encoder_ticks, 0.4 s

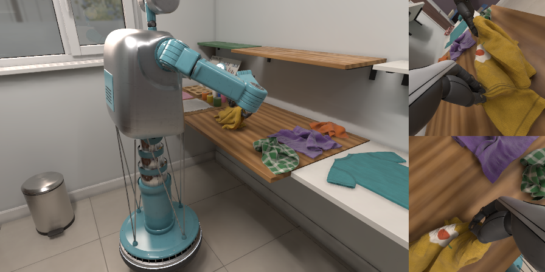R joints 61 40 -69 109 58 -81 147, 474 -104 880, 8 73 -68, 21 -68 -71, 0, tips 24 52 118, 23 59 124, 5 36 97. L joints 59 25 -55 73 79 -67 -49, 546 95 859, 3 1 -100, -16 99 0, 0, tips 15 -40 125, 22 -52 126, 7 -52 126. Torso joints 312. Base. Camera -313 -1118 1328, 44 80 -41, 87 -49 -2
2740,2501,1260,3287,2706,1131,3725,0,24,52,118,23,59,124,5,36,97,2725,2330,1422,2878,2946,1284,1485,0,15,-40,125,22,-52,126,7,-52,126,312,0,0,2048

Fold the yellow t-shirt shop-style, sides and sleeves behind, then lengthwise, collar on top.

2787,2518,1275,3345,2744,1097,3728,0,21,66,110,20,41,116,5,34,94,2709,2440,1441,3115,2889,1276,1649,0,20,-81,103,18,-26,112,5,-37,117,313,0,0,2048
